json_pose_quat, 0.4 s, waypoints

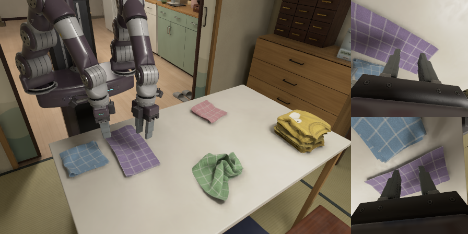R 396 -30 870, 0 6 -100, -96 28 1, 40. L 476 87 871, 5 -11 -99, 96 29 1, 40. Base. Camera 1127 -213 1420, -69 47 -56, 54 84 4
{"right": {"position": [0.396, -0.030, 0.870], "rotation": [0.020, -0.601, 0.799, 0.023], "gripper": 0.040}, "left": {"position": [0.476, 0.087, 0.871], "rotation": [0.052, 0.596, 0.801, -0.031], "gripper": 0.040}, "base": [0.000, 0.000, 0.000]}

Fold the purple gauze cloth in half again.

{"right": {"position": [0.436, -0.018, 0.861], "rotation": [0.027, -0.705, 0.708, 0.034], "gripper": 0.043}, "left": {"position": [0.436, 0.094, 0.860], "rotation": [0.036, 0.703, 0.710, -0.029], "gripper": 0.043}}
